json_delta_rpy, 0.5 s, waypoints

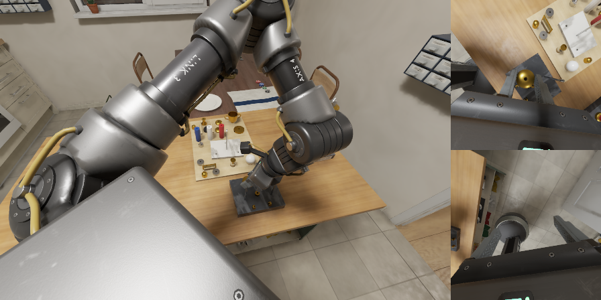R 527 -352 265, 0 0 -100, 0 -100 0, 110. L 381 189 168, -6 43 -90, 99 13 0, 36. Base. Head 41 48. Camera 110 51 631, 51 44 -74, 65 -76 0

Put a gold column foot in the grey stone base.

{"left": {"position": {"x": 0.4, "y": -0.1, "z": -11.7}, "grip": 0.27}}
